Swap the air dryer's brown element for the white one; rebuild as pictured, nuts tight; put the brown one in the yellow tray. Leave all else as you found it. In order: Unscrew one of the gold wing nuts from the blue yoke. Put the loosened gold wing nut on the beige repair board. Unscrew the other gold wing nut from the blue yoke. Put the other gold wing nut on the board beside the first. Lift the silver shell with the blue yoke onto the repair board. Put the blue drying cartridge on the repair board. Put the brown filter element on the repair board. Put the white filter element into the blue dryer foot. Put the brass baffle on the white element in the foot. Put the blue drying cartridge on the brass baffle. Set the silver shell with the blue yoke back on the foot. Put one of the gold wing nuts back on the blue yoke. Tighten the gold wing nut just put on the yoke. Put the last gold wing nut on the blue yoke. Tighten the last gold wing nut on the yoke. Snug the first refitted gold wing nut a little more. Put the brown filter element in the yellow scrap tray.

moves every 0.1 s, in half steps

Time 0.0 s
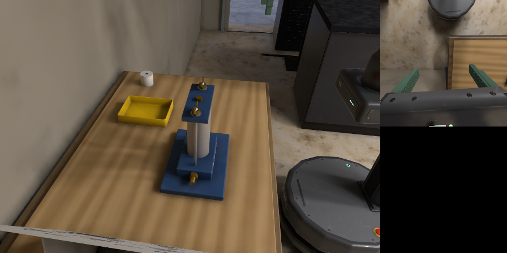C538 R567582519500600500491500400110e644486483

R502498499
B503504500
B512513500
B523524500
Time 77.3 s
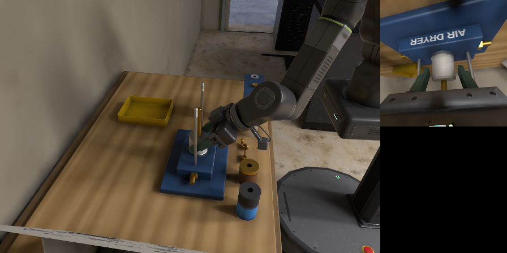C538 R501629395431568523469500405060e585515412

hold
R503498503
R509496501
R518494498
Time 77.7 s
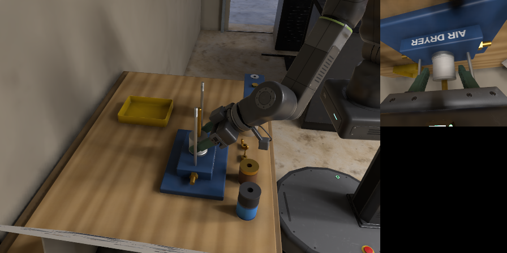C538 R502629395431568523469500405064e586515412

R536488489
R557480482
R570478477
R573484472
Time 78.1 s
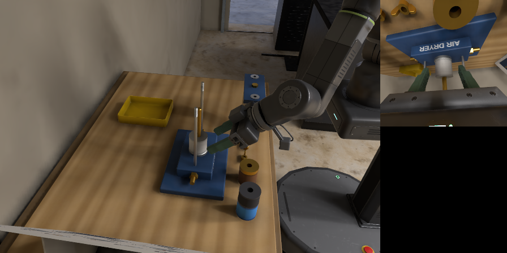C538 R513625391430568522469500405064e593510410

R575492465
R578496457
R581496459
R576492464
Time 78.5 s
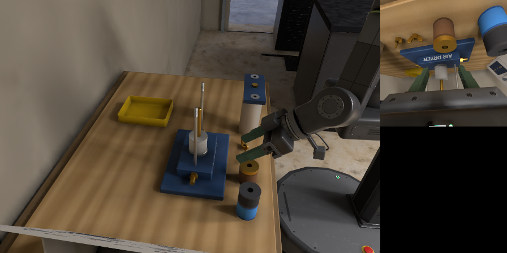C538 R531624381430568523469500405064e603508404

R562490472
R542494481
R525498491
hold
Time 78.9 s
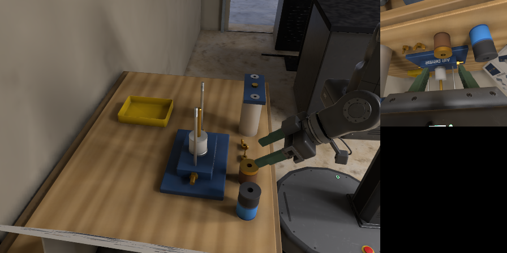C538 R539623377430568523469500405064e610506401

hold
hold
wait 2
R498498501
hold
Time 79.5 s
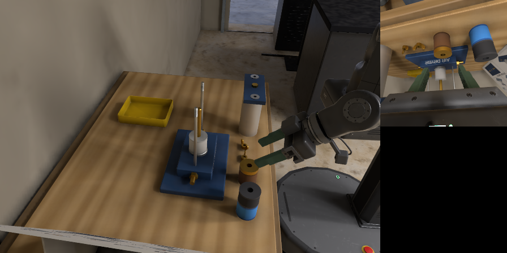C538 R539623377431568523469500405064e610506401

hold
hold
R497510503
R489522506500502500500
R482538509
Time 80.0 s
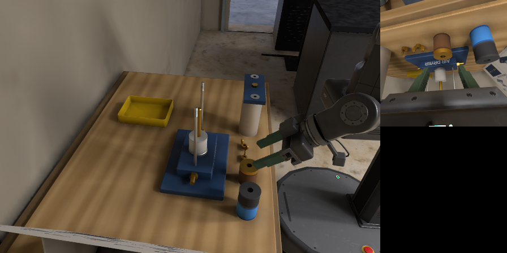C538 R538625378431568523469500405064e608508400

R478544510
R480540509
R486528507
R492512503
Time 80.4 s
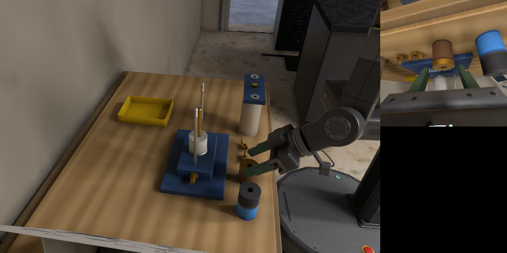C538 R533634379431568523468500405064e601513397

R499502503
hold
R503498501500500500460
R501498502500500500460
R501498502500500500460
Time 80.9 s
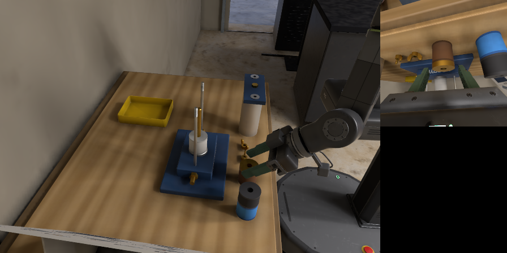C538 R533634379431568523468500405064e601514397

hold
R503498501500500500460
R501498502500500500490
R501498502498500501490
R501498502498500501490
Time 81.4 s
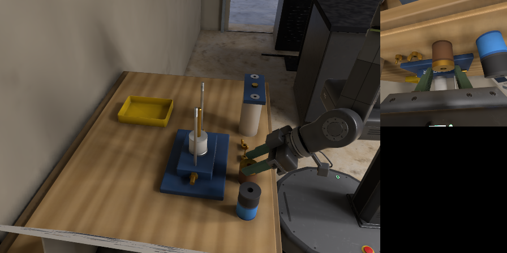C538 R533634379431568523468500405047e601514397

hold
hold
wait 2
R503486501
R501468502
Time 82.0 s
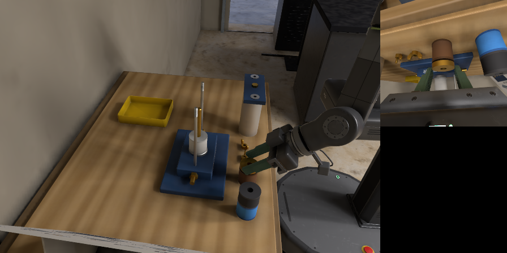C538 R533633379431568523468500405047e601513398

R496442508
R490420514
R482406521
R472404529
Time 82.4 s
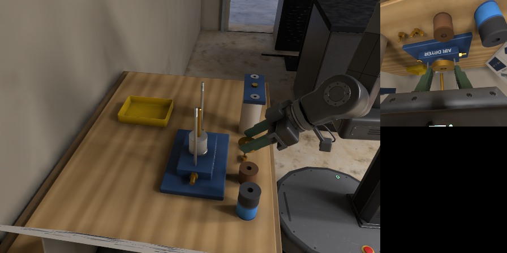C538 R530615382431569523468499405047e607504406

R463408532
R453416536
R439430537
R426446537
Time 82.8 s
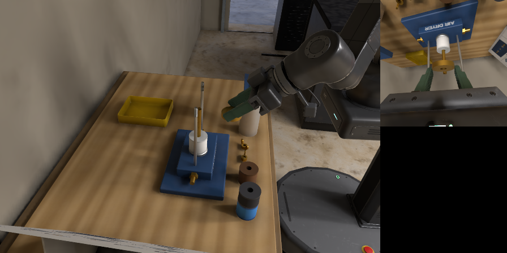C538 R520600389431569523468499405047e611497418

R418468531
R420488526
R438502518
R464504511501500502500
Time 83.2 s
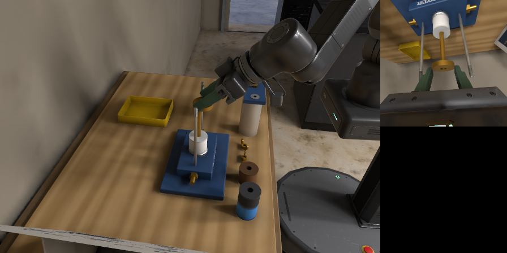C538 R504597395431569523468500405047e603499420

R485502505
hold
hold
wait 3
R505496502
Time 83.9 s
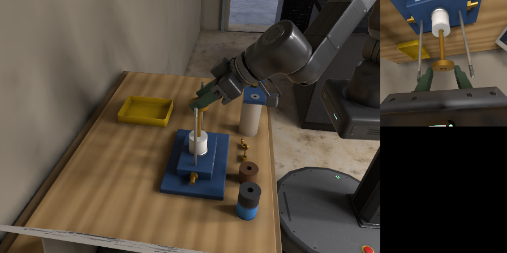C538 R501597395431568523468500405047e602500420

hold
hold
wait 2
R500502500
R500504500
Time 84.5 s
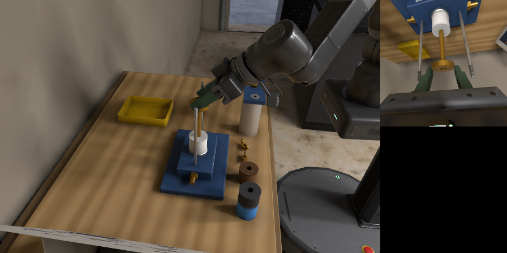C538 R502598395431568523468500405047e602500420

R501506502
R501508504500498500500
R503510501
R503508501
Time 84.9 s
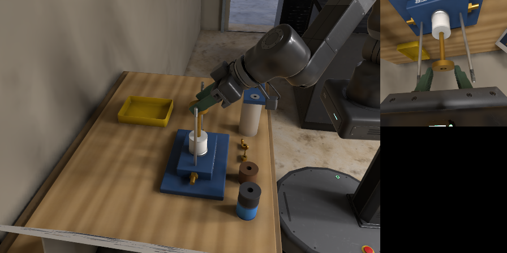C538 R501600395431568523469500405047e600501419

R503506501
R503504501
R503502501
hold
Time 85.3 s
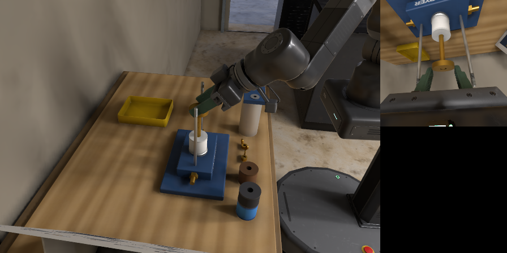C538 R501601395431568523469500405047e600502419

hold
hold
R501510502
R501526502
R503548501
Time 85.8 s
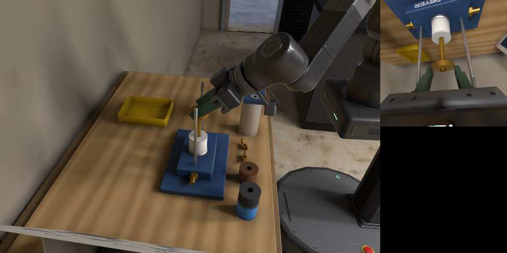C538 R501604395431568523469500405047e598503418

R503564501
R501566502
R501554504
R503534501
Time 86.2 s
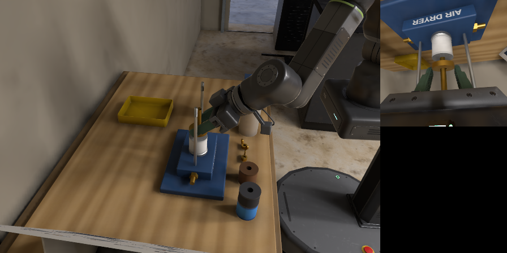C538 R501618395431568523469500405047e591509414

R503518501
R503504501
hold
hold
R503500501500500500517
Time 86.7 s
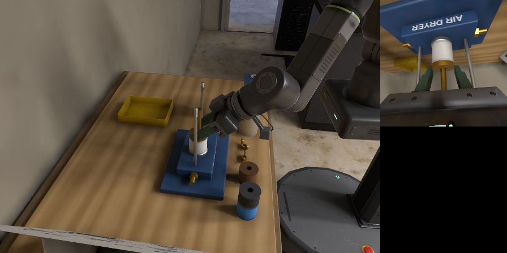C538 R501620395431568523469500405047e590510414

hold
hold
hold
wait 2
R509496501
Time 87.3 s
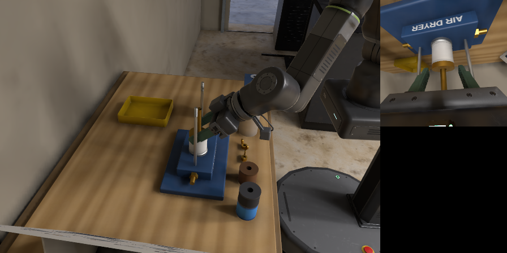C538 R501621395431568523469500405064e590510414

R520492497
R538486489
R559478481
R570480471
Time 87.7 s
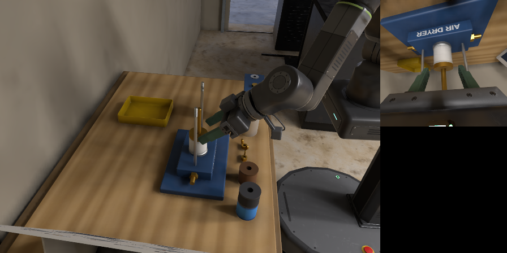C538 R509618392431568523469500405064e595507413

R564488454
R551500435
R543510419
R540514409
